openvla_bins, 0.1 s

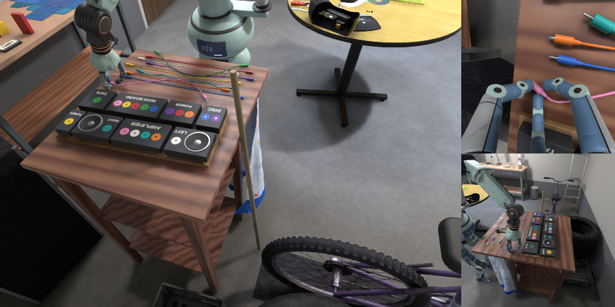R -438 -264 1005, -17 48 86, 76 62 -20, 19, tips 0 -16 146, 15 9 146, -16 9 146. Base. Camera 1478, -5 -63 -77

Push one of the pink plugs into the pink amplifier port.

128 128 128 128 128 128 41 128 128 128 129 128 129 128 128 128 128 128 128
